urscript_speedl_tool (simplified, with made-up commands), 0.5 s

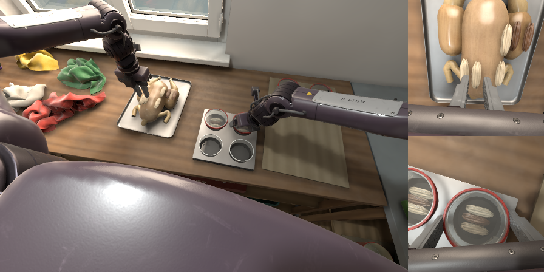R 167 613 383, -8 91 40, 98 0 18, 99. L -246 544 480, 5 100 -1, 97 -5 -23, 22. Base. Camera 664, 0 89 47, 100 0 0

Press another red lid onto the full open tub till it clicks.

right: speedl(in_tool([-0.008, 0.001, 0.014, 0.00, 0.00, 0.00]), a=5)
right: rq_move(47)
left: speedl(in_tool([0.000, 0.000, 0.000, 0.00, 0.00, 0.00]), a=5)
left: rq_move(204)
set_base([0.000, 0.000, 0.000])
